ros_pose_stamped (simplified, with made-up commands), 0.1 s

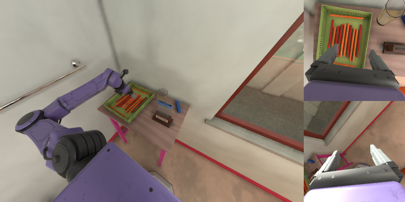R 298 -479 293, 58 -6 -81, -46 -84 -27, 94. L 429 454 172, 45 4 -89, -2 -100 -6, 94. Base. Head 35 49. Camera 114 45 657, 54 38 -75, 57 -82 0
right_pose: {position: {x: 0.2985, y: -0.4793, z: 0.2929}, orientation: {x: -0.912, y: 0.272, z: -0.302, w: 0.059}}
right_gripper: {position: 0.0940}
left_pose: {position: {x: 0.4295, y: 0.4538, z: 0.1716}, orientation: {x: -0.972, y: 0.014, z: -0.231, w: 0.026}}
left_gripper: {position: 0.0940}
base: {forward: 0.0000, left: 0.0000, turn_left: 0.000}
head: {pan: 0.610, tilt: 0.855}

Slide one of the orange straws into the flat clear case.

right_pose: {position: {x: 0.2986, y: -0.4795, z: 0.2927}, orientation: {x: -0.912, y: 0.272, z: -0.302, w: 0.058}}
left_pose: {position: {x: 0.3802, y: 0.4782, z: 0.1531}, orientation: {x: -0.987, y: -0.006, z: -0.158, w: 0.005}}
